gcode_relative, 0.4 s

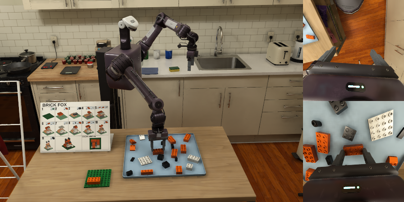R 429 -466 36, 0 0 -100, -90 -44 0, 56. L 498 118 354, 0 0 -100, 0 100 0, 110. Base. Camera 813 -1708 993, -29 85 -44, 95 31 -2

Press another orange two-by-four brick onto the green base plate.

T1 G91 G1 X-2.0 Y-1.8 Z28.9 A0.0 B0.0 C0.0 S46.6
